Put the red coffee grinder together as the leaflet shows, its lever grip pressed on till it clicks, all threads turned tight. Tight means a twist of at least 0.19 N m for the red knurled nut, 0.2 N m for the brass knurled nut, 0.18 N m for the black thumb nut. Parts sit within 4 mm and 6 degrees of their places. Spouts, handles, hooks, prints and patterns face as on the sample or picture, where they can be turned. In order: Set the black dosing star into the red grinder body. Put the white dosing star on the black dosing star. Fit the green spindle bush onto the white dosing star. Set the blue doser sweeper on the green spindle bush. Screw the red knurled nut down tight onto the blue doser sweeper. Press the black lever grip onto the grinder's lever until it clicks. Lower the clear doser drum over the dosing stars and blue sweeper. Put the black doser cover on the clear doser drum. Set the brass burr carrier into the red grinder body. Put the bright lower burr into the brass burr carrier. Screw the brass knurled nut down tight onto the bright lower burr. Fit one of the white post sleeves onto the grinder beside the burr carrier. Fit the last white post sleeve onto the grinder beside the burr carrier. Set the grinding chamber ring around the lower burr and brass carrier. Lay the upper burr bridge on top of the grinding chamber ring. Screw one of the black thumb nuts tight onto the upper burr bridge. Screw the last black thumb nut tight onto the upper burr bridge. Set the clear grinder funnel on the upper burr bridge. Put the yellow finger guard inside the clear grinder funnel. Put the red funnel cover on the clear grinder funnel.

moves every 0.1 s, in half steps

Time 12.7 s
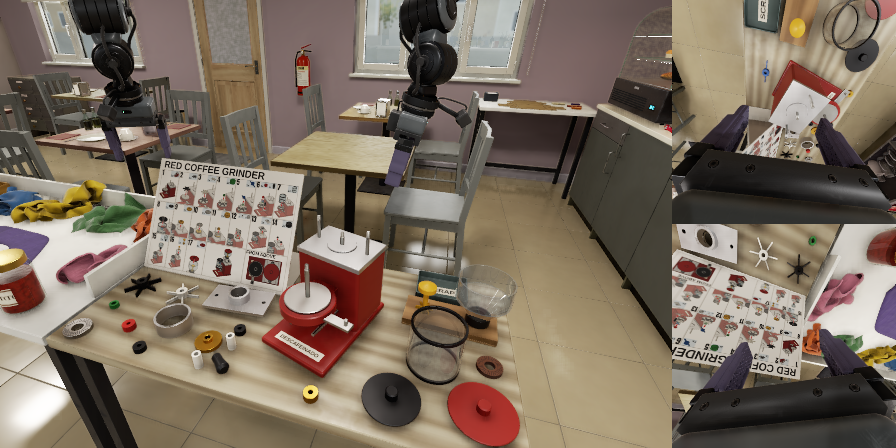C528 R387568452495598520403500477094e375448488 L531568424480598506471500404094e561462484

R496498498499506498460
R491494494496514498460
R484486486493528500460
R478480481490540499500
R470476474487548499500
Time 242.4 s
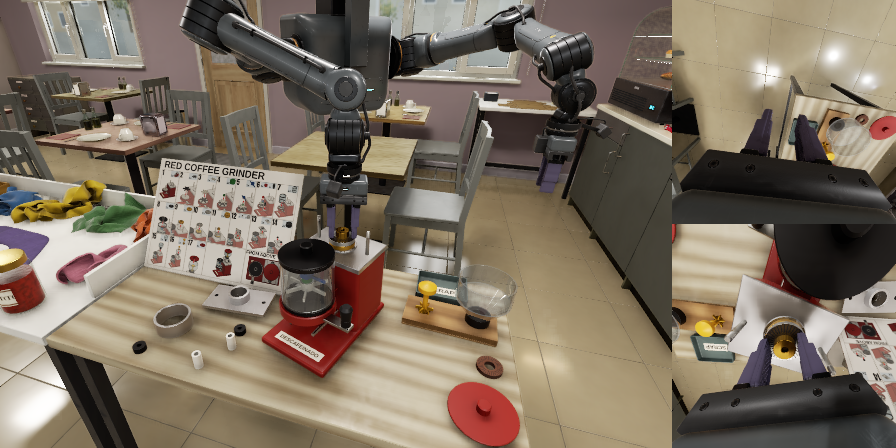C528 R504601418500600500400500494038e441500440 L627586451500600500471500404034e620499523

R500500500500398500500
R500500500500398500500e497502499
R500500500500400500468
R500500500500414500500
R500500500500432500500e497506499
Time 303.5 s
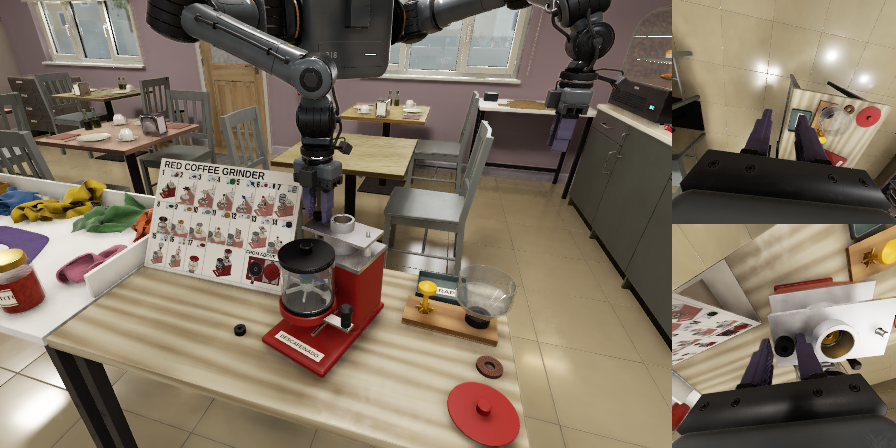C528 R490595427500600500585500448033e425494441 L627561451500600500471500404034e620474523

hold
hold
hold
R500500500500500500483
hold
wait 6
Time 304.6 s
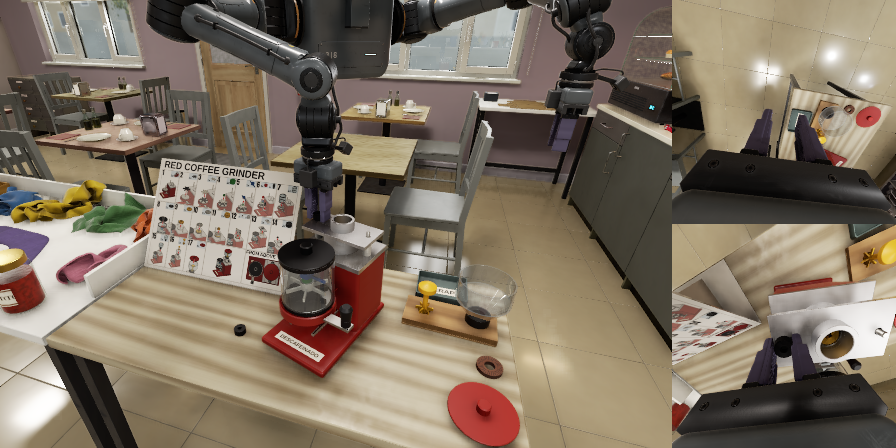C528 R490595427500600500585500448024e425494441 L627561451500600500471500404034e620474523

R500500500501530502500
R500500500501564502500
R500500500500586500500
R500500500500600500500e497508502 Le500502500
R500500500500606500500
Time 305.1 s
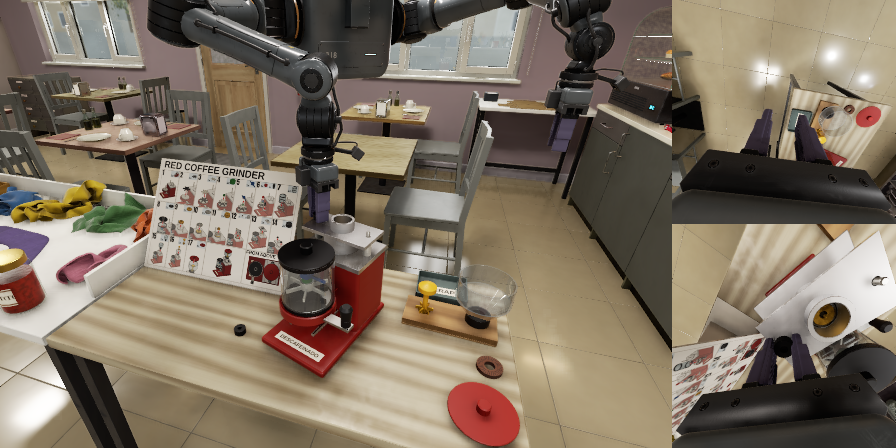C528 R490595427500600500539500408024e425496441 L627561451500600500471500404034e620474523

R500500500500608500500
R500500500500608500500
R500500500500608500500
R500500500500608500500e500504500
R500500500500608500500
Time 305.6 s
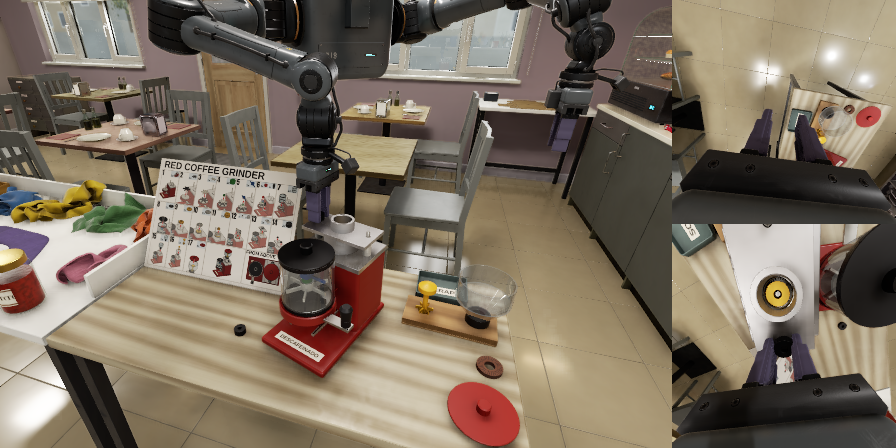C528 R490595427500600500449500414024e424500441 L627561451500600500471500404034e620474523

R500500500500608500500
R500500500500608500500e500498500
R500500500500608500500
R500500500500608500500e500502500
R499500498500608500500
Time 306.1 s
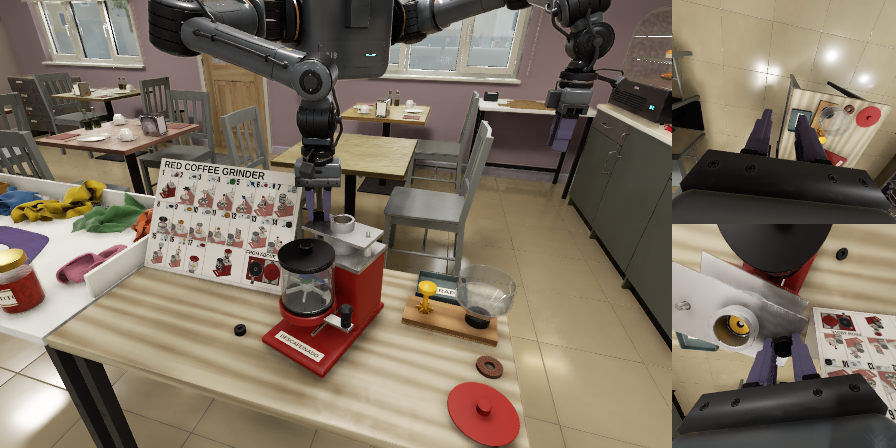C528 R490595427500600500400500500024e424501441 L627561451500600500471500404034e620474523

R499500498500608500500e502494499
R499500498500608500500
R499500498500608500500e500500500
R499500498498608501500
R499500498500608500500e502494499
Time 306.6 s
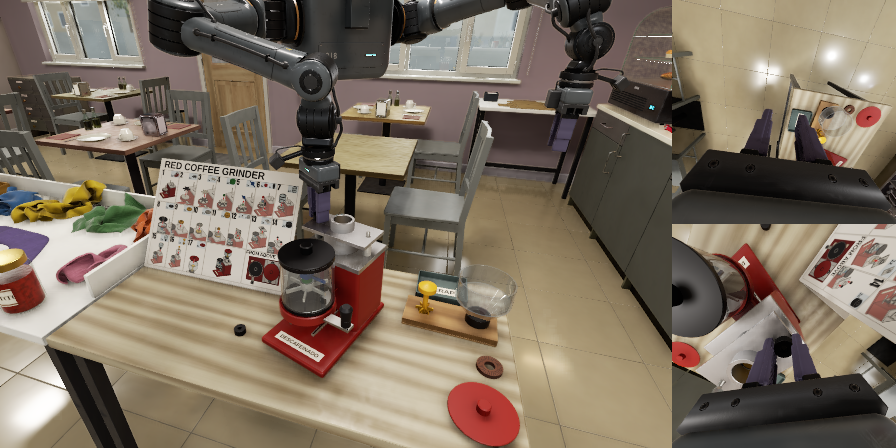C528 R490595427500600500458500591024e424501441 L627561451500600500471500404034e620474523

R499500498500608500500
R497500499498608501500
R498500501500606500500e498506501
R500500500500606500500e502492499
R500500500500608500500e503490498
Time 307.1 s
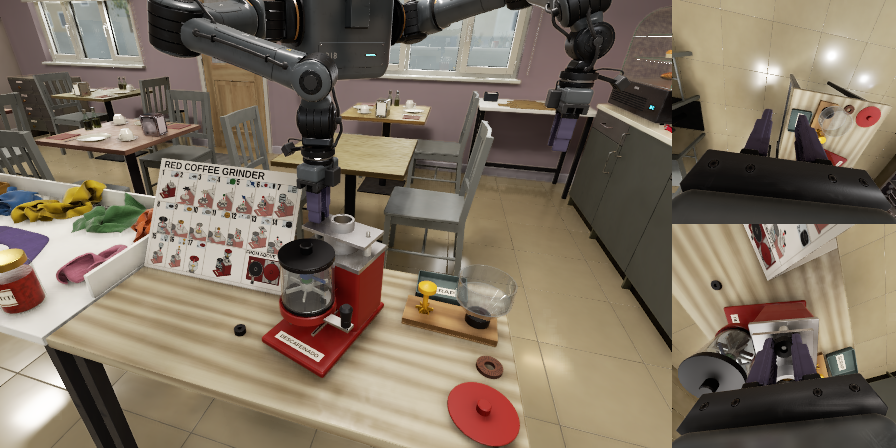C528 R490596427500600500557500582024e424501441 L627561451500600500471500404034e620474523

R500500500500606500510
R498500501500592500500
R498500501500572500500
R498500501500542500500
hold
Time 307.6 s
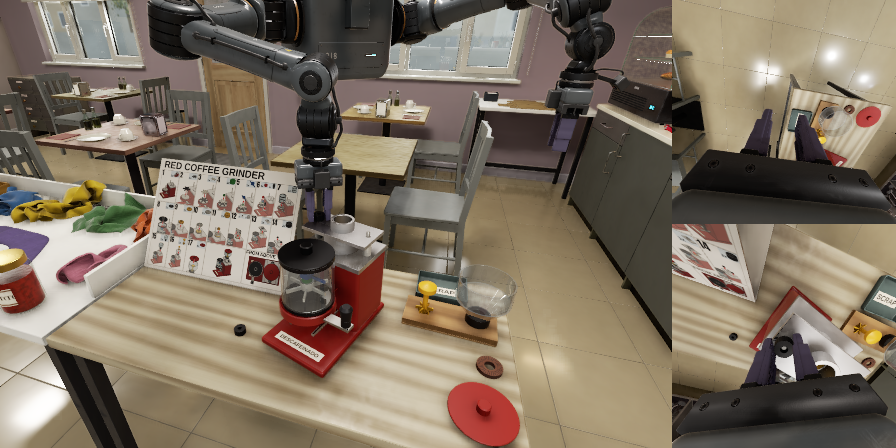C528 R490596427500600500597500523026e423502442 L627561451500600500471500404034e620474523

hold
R502500499
hold
hold
hold
R500500500500472500500
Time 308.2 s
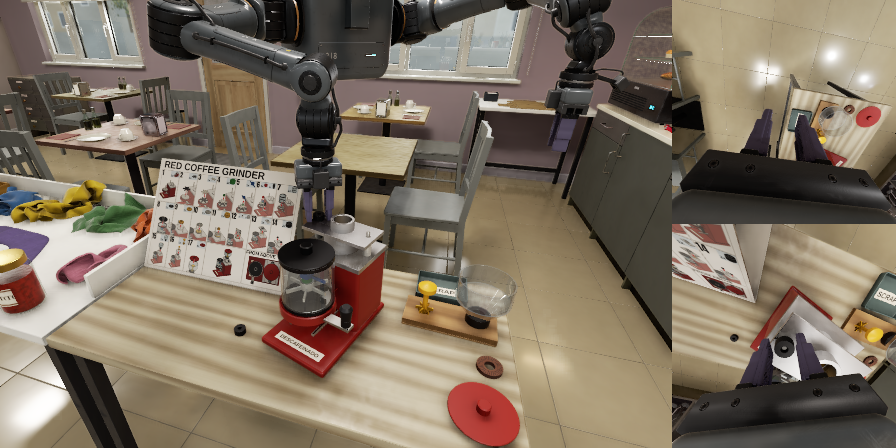C528 R490596427500600500598500521034e423502442 L627561451500600500471500404034e620474523

R500500500500440500500e503488498
R500500500500418500500
R500498500500406500500
R500500500500400500500
R500500500500398500500e503486498
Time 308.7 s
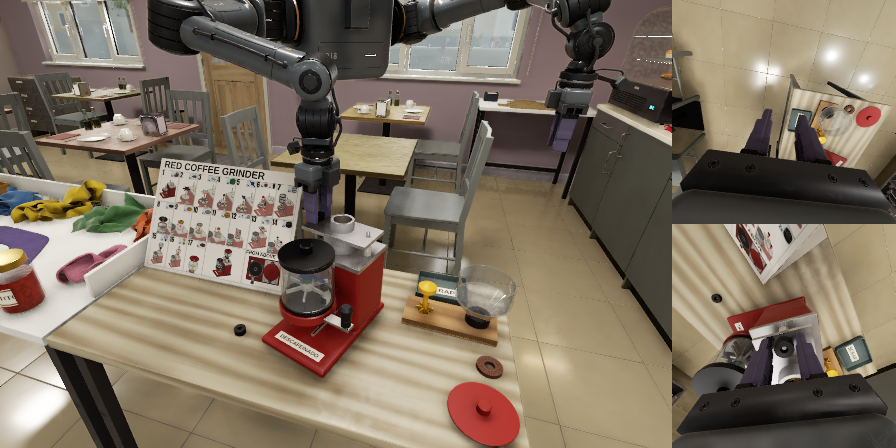C528 R490595427500600500563500578034e424500441 L627561451500600500471500404034e620474523

R500500500500396500500
R500500500500396500500
R500500500500398500500e508486495
R500500500498398501500
R500498500500398500500
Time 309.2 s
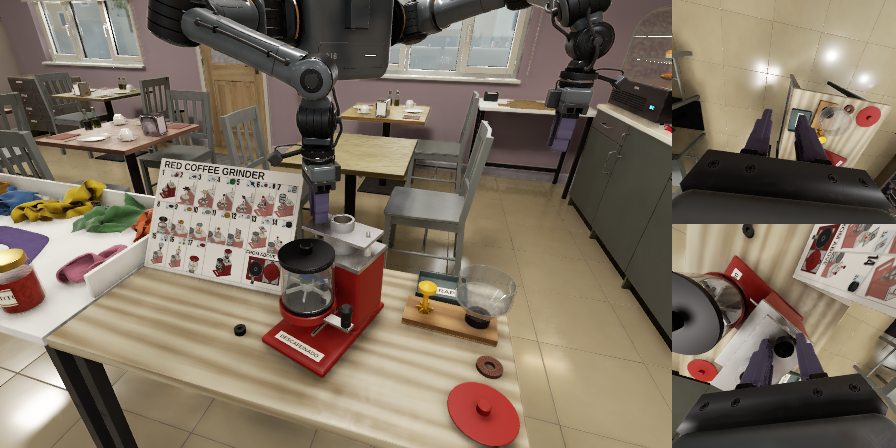C528 R490595427500600500460500592034e425496441 L627561451500600500471500404034e620474523

R498500501501398502500
R500500500500398500500e506486498
R502500499500396500500
R500500500500396500500
R500500500500398500500e506484498
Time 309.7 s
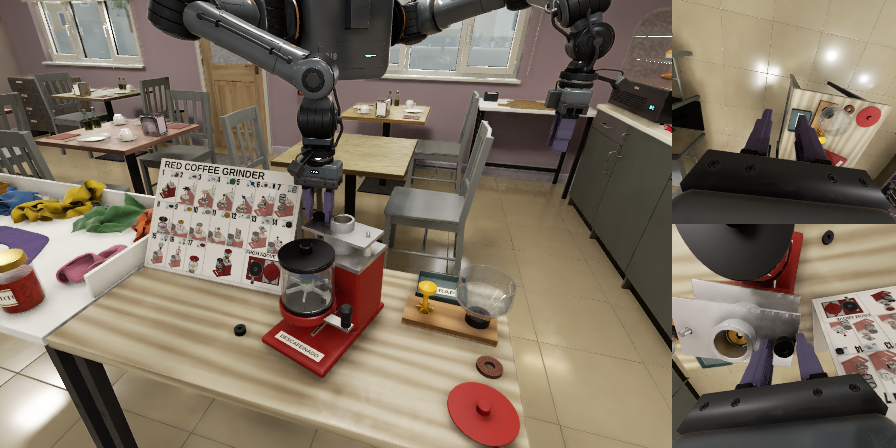C528 R490595427500600500401500516034e427493440 L627561451500600500471500404034e620474523

R500500500500398500500
R502500499500398500500
R498500501500398500500e504484500
R498500501502398499500
R500500500500398500500e496500500
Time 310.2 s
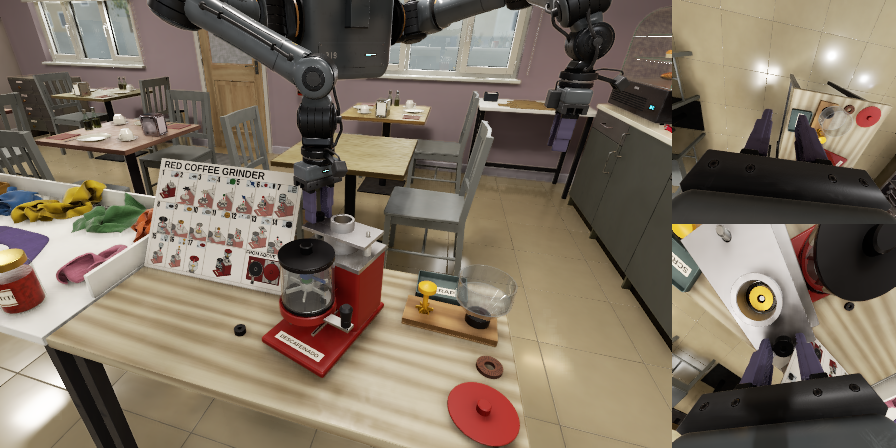C528 R490596427500600500432500427034e428488440 L627561451500600500471500404034e620474523

R502500499500398500500
R500500500500396500500
R500500500500396500500e496502500
R500500500500398500500
R500500500500398500500
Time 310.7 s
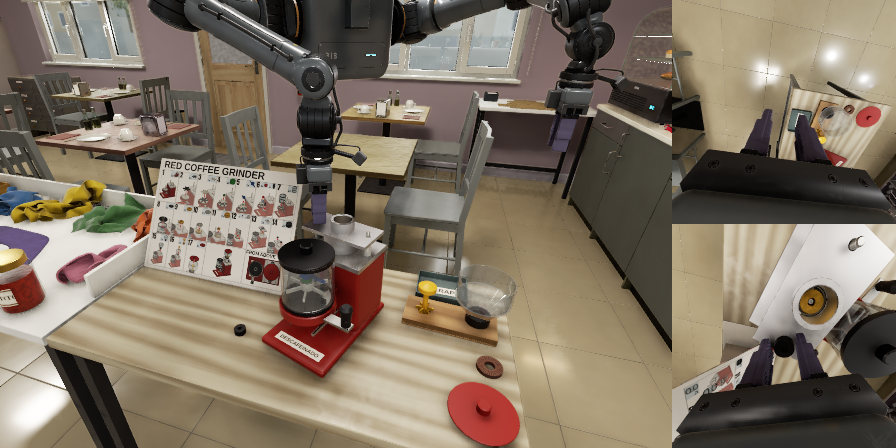C528 R490596427500600500514500401034e428489440 L627561451500600500471500404034e620474523

R502498499500396500500e500502500
R502500499500400500483
R498502501500414500500
R498500501500432500500
R500498500500460500500
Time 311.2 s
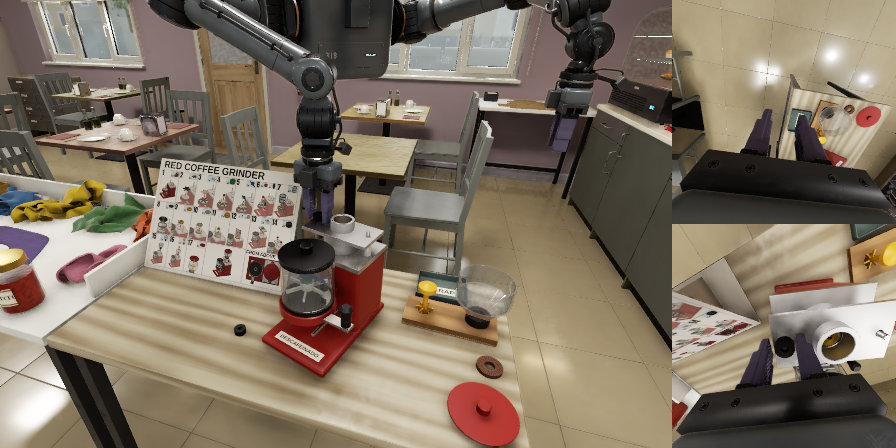C528 R490596427500600500589500454034e428488440 L627561451500600500471500404034e620474523

hold
hold
hold
R500500500501500502493
R500500500501500502504
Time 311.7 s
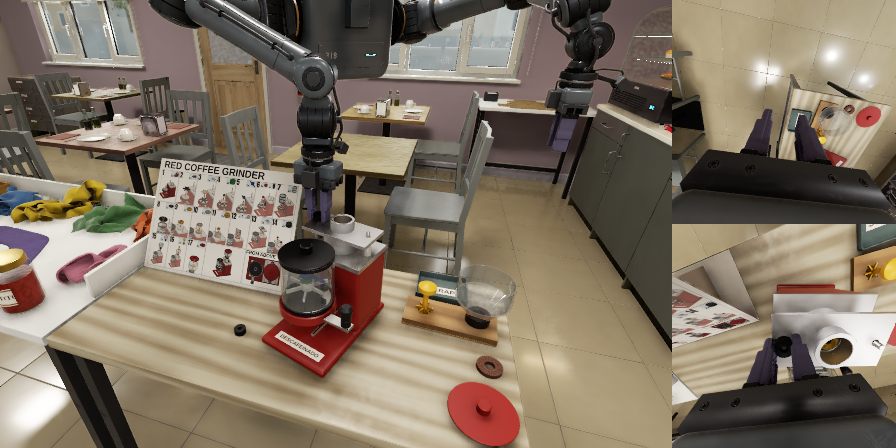C528 R490595427500600500591500460023e429488440 L627561451500600500471500404034e620474523

hold
hold
R500500500500528500500
R500500500500560500500
R500500500500582500500
R500500500500596500500
